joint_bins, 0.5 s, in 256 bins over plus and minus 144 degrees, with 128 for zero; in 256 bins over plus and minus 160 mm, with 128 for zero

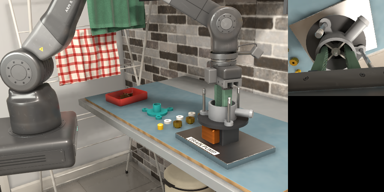R joints 13 44 78 0 57 -16, 572 -189 115, 0 0 -100, 4 -100 0, 33. Torso joints 433. Camera 257 -953 408, 13 95 -29, 99 -16 -6

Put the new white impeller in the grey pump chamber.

128 125 126 128 133 128 77 128
